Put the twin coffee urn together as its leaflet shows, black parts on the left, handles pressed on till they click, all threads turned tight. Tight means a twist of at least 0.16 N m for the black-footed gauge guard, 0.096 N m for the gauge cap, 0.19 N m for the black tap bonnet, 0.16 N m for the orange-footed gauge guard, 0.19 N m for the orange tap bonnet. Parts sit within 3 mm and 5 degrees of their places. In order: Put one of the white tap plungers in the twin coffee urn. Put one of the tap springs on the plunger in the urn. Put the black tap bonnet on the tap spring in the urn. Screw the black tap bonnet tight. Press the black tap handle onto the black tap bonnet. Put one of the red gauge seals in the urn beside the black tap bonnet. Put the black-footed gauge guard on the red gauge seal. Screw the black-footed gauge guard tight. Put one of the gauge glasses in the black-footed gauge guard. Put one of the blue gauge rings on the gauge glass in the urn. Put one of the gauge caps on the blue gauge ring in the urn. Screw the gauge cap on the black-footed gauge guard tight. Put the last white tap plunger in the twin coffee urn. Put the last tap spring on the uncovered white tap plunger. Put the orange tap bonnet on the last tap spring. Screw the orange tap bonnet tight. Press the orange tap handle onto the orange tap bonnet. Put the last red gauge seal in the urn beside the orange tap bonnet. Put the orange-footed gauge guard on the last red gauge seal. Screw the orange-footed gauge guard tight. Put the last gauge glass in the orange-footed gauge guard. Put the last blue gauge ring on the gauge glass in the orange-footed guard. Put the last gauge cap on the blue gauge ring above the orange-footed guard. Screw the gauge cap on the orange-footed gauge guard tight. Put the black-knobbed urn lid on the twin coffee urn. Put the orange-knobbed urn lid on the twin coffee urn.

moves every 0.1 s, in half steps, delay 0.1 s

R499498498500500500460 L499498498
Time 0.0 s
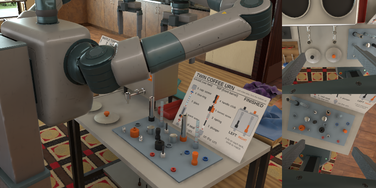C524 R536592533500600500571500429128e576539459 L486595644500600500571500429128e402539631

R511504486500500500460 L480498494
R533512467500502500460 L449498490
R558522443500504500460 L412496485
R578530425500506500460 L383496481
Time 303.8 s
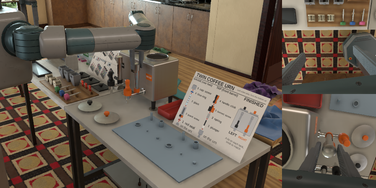C524 R495638639500600500435500424044e502575554 L337595702500600500571500430128e259558688

R499498498500352500500
R499500498500352500500
R499500498500352500500
R500498496500352500500
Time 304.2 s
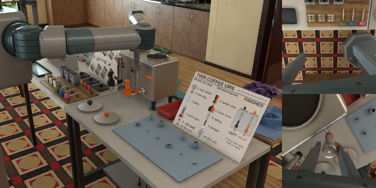C524 R495639639500600500504500400044e502575554 L337595702500600500571500430128e259558688

R500498496502352499500
R500498496502364499500e500490504
R499498498500404500500
R499498498
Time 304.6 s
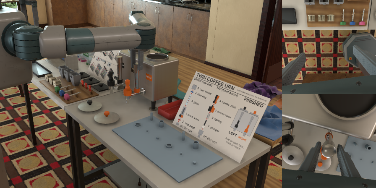C524 R495639639500600500580500440044e502573554 L337595702500600500571500430128e259558688

R499498498500482500500
hold
hold
R500498496500500500460
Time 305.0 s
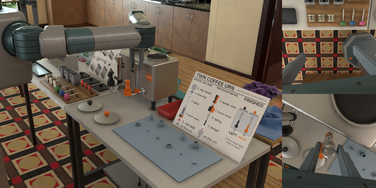C524 R495639639500600500584500446044e502573554 L337595702500600500571500430128e259558688

R500498496500500500460
R500498496500500500460
R501498497500500500490
R501498497500500500490
R501498497500530500490
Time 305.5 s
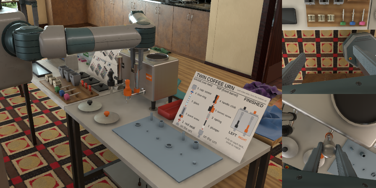C524 R495639639500600500584500446034e502573554 L337595702500600500571500430128e259558688

R498498496500576500500
R498498496500616500500
R498498496500638500500
R501498497500644500500
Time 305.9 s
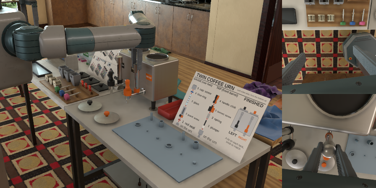C524 R495639639500600500544500410034e502574554 L338595702500600500571500430128e259558688

R501498497500646500500
R499498498500648500500
R498498496500648500500
R499498498500648500500
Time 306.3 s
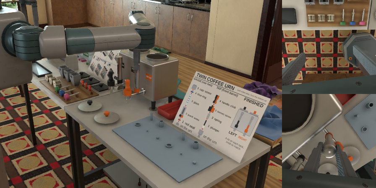C524 R495639639500600500472500404034e502574554 L337595702500600500571500430128e259558688

R499498498500648500500
R499498498501648502500
R499498498501648502500
R499498498500648500500
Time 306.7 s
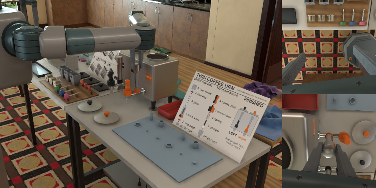C524 R495639639500600500405500468034e502575554 L337595702500600500571500430128e259558688

R499498498500648500500
R499498498501648502500
R501498497501648502500
R501498497500648500500
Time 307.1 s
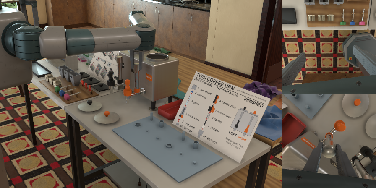C524 R495639639500600500414500551034e502576554 L337595702500600500571500430128e259558688

R501498497500648500500
R501498497500648500500e498500505
R501498497502648499500
R501498497502648499500
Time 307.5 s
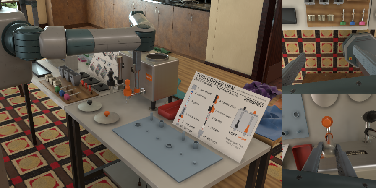C524 R495639639500600500482500598034e502576554 L337595702500600500571500430128e259558688

R501498497500648500500
R501498497500648500500
R501498497500622500500
R501498497502576499500
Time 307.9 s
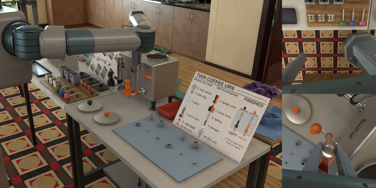C524 R495639639500600500553500585034e502577554 L337595702500600500571500430128e259558688

R501498497502510499510
R501498497502442499500
R501498497500392500500
R498498496500368500500
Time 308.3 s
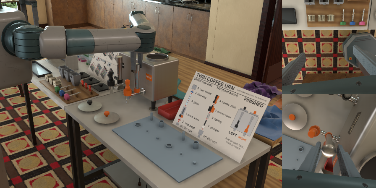C524 R495639639500600500555500584044e502577554 L337595702500600500571500430128e259558688

R498498496500360500500
R498498496502356499500
R498498496502356499500
R501498497502356499500
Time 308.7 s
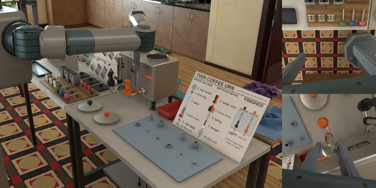C524 R495639639500600500467500594044e502576554 L337595702500600500571500430128e259558688

R501498497500356500500
R501498497500356500500
R499498498500356500500
R498498496500356500500
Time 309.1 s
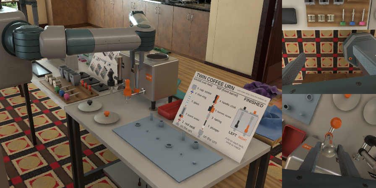C524 R495639639500600500408500539044e502576554 L337595702500600500571500430128e259558688

R498498496500356500500
R500498496500356500500
R501498497502356499500
R501498497502356499500
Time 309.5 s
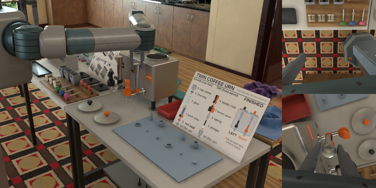C524 R495639639500600500409500458044e502575554 L337595702500600500571500430128e259558688

R501498497500356500500
R500498496500356500500e499492503
R498498496500356500500
R499498498500356500500
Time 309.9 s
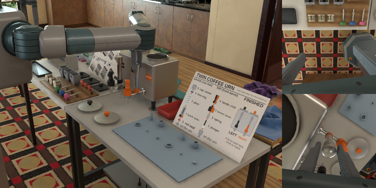C524 R495639639500600500470500405044e502574554 L337595702500600500571500430128e259558688

R499498498500356500500
R501498497500356500500
R501498497500356500500
R500498496500378500500
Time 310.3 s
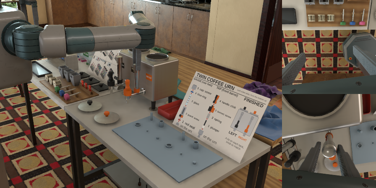C524 R495639639500600500551500414044e502574554 L337595702500600500571500430128e259558688

R498498496500420500500
hold
hold
hold
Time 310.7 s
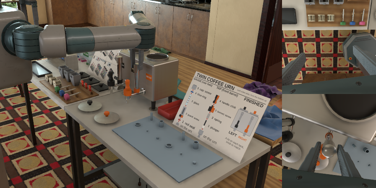C524 R495639639500600500577500436044e502574554 L337595702500600500571500430128e259558688

hold
R501500497500500500460
R501500497500500500460
R501498497500500500466
hold
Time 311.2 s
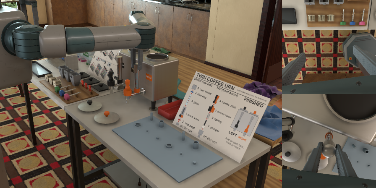C524 R495639639500600500577500437034e502574554 L337595702500600500571500430128e259558688

R501498497502506499500
R500500496502542499500
R501500497500586500500
R501500497500620500500
R499500498500634500500
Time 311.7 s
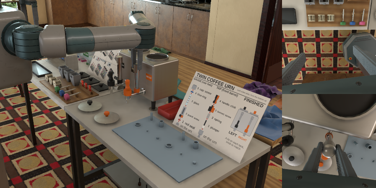C524 R495639639500600500556500417034e502574554 L337595702500600500571500430128e259558688

R499500498500638500500
R499500498500640500500
R499500498500640500500e498498505
R499500498500642500500
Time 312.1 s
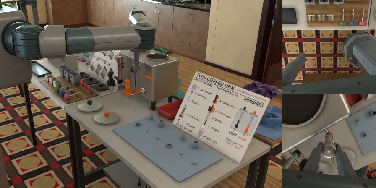C524 R495639639500600500489500401034e502575554 L337595702500600500571500430128e259558688

R501500497500642500500
R501500497500642500500
R501500497500642500500
R499498498500640500500
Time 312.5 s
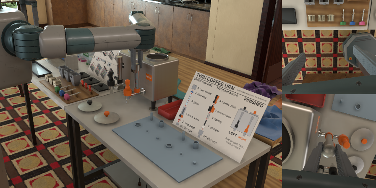C524 R495639639500600500414500448034e502575554 L337595702500600500571500430128e259558688

R499498498500640500500
R499498498500640500500
R499498498500642500500
R499498498500642500500
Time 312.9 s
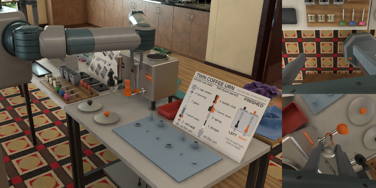C524 R495639639500600500404500527034e502575554 L338595702500600500571500430128e259558688

R501498497501642502500
R501498497501638502500
R501498497500622500500
R501498497500600500500
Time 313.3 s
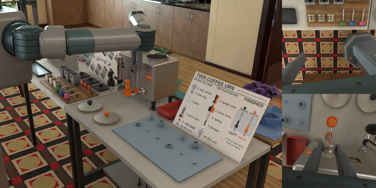C524 R495639639500600500445500583034e502576554 L337595702500600500571500430128e259558688

R501498497500584500500
R501498497500572500500
R501498497500552500500
hold
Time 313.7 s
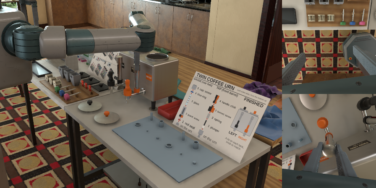C524 R495639639500600500495500600034e502577554 L337595702500600500571500430128e259558688

hold
hold
hold
R501498497502502499513
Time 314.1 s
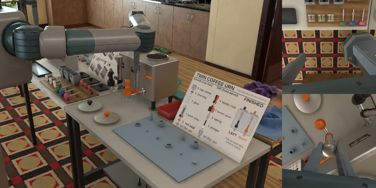C524 R495639639500600500507500600034e502577554 L337595702500600500571500430128e259558688

hold
hold
hold
R498496496
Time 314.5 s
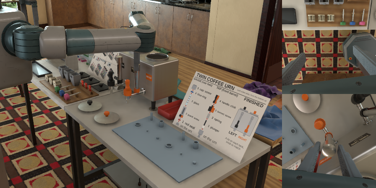C524 R495639639500600500508500600047e502577554 L338595702500600500571500430128e259558688

R498472496501498502500
R498446496499492503500e499464507
R492430497498458505500e496458511
R480432496497418508500
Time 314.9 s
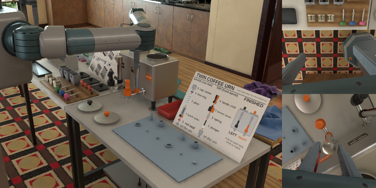C524 R495633639499600500501500600047e502573554 L338595702500600500571500430128e259558688

R458456495496388511500
R438484495494374511500
R421520496492370512500
R410542495492368510500
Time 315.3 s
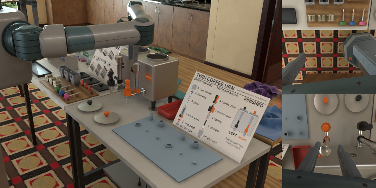C524 R486628639494600494438501578047e500571559 L337595702500600500571500430128e259558688

R403558496488368508500
R403562496487368506500e468510561
R403564496486368504500e465500564
R406564497486368502500 Le505496502
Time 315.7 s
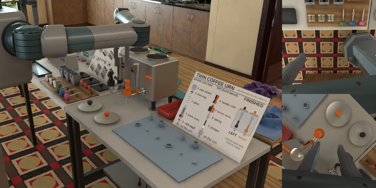C524 R470639639499599484401502513047e495573568 L337595702500600500571500430128e259558688

R408564496487370500500
R410562499488370497500
R410564499489370494500
R409564504490368492500
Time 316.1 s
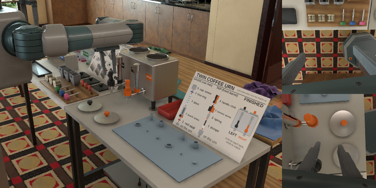C524 R455650639515597482419501441047e488576578 L337595702500600500571500430128e259558688

R408564507491368489500
R408564507492368488500
R412566509496370486500
R417570511500370487500
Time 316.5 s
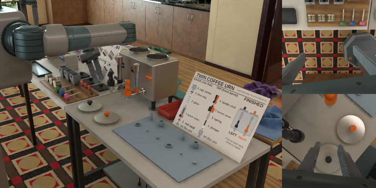C524 R440661640532595496483501401047e480579588 L337595702500600500571500430128e259558688

R431578512503370488500e481536515
R442584513503370488500e496540500
R460588509506378489500
R475584507505392491500
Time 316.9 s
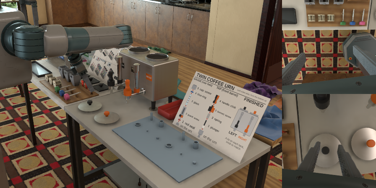C524 R430675643532592522555501416047e478584589 L337595702500600500571500430128e259557688

R486560502504426494500
R494530501503460497500
hold
hold
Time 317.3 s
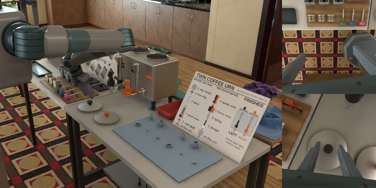C524 R428683644526591534579500439047e480587587 L338595702500600500571500430128e259558688

hold
R501498497500500500500
R501508497
R501526497
R500542496
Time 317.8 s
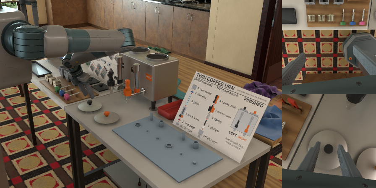C524 R428683644526591534579500439047e480587587 L337595702500600500571500430128e259558688

R500546496
R500542496
R501534497
R501524497
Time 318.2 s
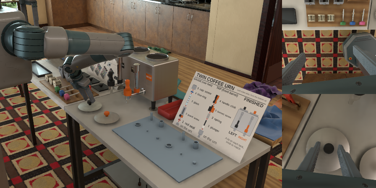C524 R428690644526591534579500439047e479592586 L337595702500600500571500430128e259558688

R501512497
hold
hold
R499500498500500500460
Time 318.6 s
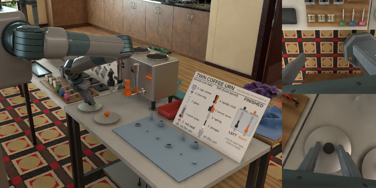C524 R428693644526591534579500439047e479594586 L337595702500600500571500430128e259558688

R499498498500500500460
R499498498500500500461
hold
R501494497
R501468497
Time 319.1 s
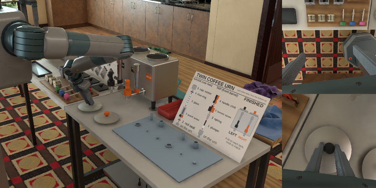C524 R428694644526591534579500439029e479595586 L337595702500600500571500430128e259558688

R501436497
R499398498
R498374496
R499358498
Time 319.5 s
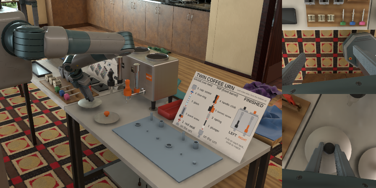C524 R428683644526591534579500439029e481585586 L338595702500600500571500430128e259558688

R501354497
R501352497
R503352497
R510352502e505390482
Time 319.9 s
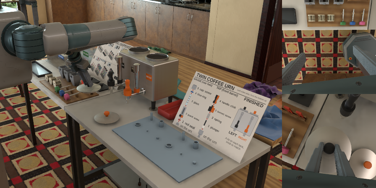C524 R428659644525591534579500439029e483567585 L337595702500600500571500430128e259558688

R520356511e509390472
R535362524
R552374538
R573390550
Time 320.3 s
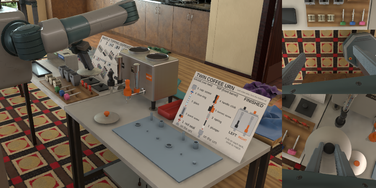C524 R432635646526591533579500439029e485550579 L337595702500600500571500430128e259558688

R589408561
R602430570
R609448576
R613460580
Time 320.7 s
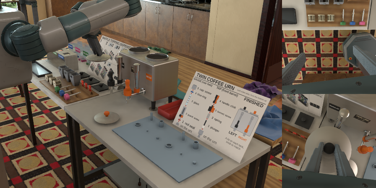C524 R445622656525591533579500439029e487545574 L338595702500600500571500430128e259558688

R616468581
R616472581
R618474580
R616476581
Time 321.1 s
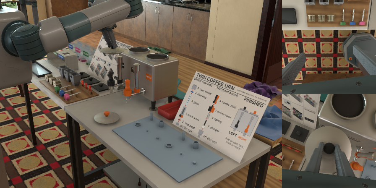C524 R464616670525591533579500439029e488546573 L337595702500600500571500430128e259558688

R616478581
R616484581
R615490579
R600510569
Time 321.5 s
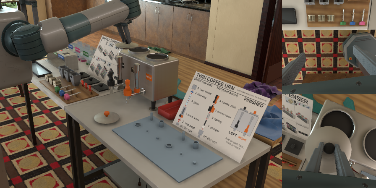C524 R483613684525591533579500439029e486549578 L338595702500600500571500430128e259558688

R579526554
R550526532
R524516513
hold
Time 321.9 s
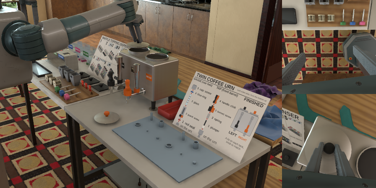C524 R498616694525591533579501439029e480555586 L338595702500600500571500430128e259558688

hold
R500500496
hold
hold
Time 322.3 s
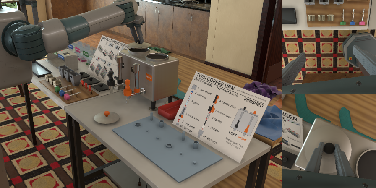C524 R499617695526591534579500439029e480556587 L337595702500600500571500430128e259558688

hold
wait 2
R498502495
R498510495499500503500
R498518496
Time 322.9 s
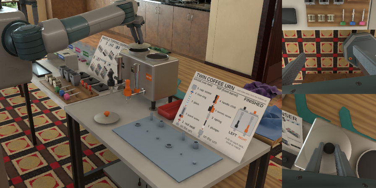C524 R498617695526591533579500439029e480556587 L337595702500600500571500430128e259558688

R498522496
R498522496
R498518496
R500510496
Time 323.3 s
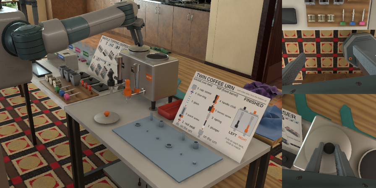C524 R498622695525591533579501439029e480558587 L338595702500600500571500430128e259558688

hold
hold
hold
hold
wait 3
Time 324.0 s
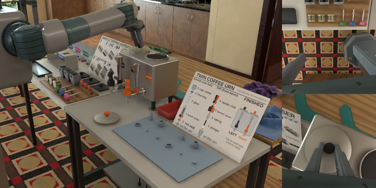C524 R498623695525591533579501439029e480559587 L337595702500600500571500430128e259558688

hold
R499498494500500500513
hold
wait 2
R498482496
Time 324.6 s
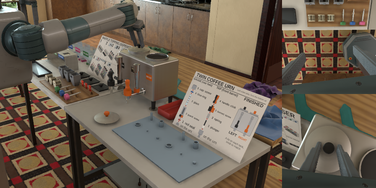C524 R498623695525591533579501439042e481559587 L337595702500600500571500430128e259558688

R498454496
R492438482500500500506
R478440457
R464468426
